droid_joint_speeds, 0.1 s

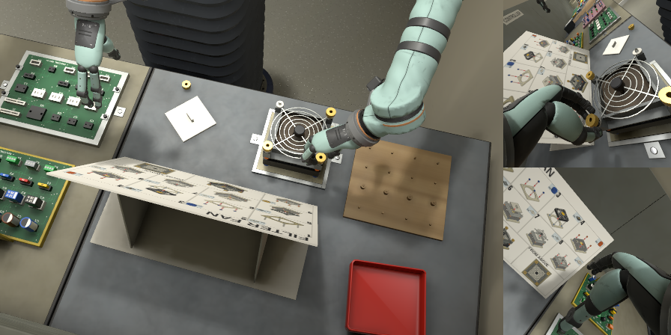R joints 121 25 -119 104 -126 59 -81, 461 16 245, 0 0 -100, 100 0 0, 81, tips 13 -10 103, 18 89 104, 3 90 105. L joints 31 73 -45 78 134 -65 -55, 441 408 100, 0 1 -100, -44 90 1, 22, tips 12 -22 105, 20 -57 105, 5 -56 105. Torso joints 376. Base. Camera 843 374 933, -38 -10 -92, -25 97 0

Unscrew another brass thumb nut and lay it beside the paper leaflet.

[0.01, 0.00, 0.00, 0.02, -0.01, 0.01, 0.02, 0.00, 0.000, 0.000, 0.000, 0.000, 0.000, 0.000, 0.000, 0.000, 0.000, 0.73, -0.65, -0.19, -1.18, 0.56, -2.24, -1.10, 0.73, 0.000, 0.000, 0.000, 0.000, 0.000, 0.000, 0.000, 0.000, 0.000, 0.000, 0.000, 0.000, 0.00]
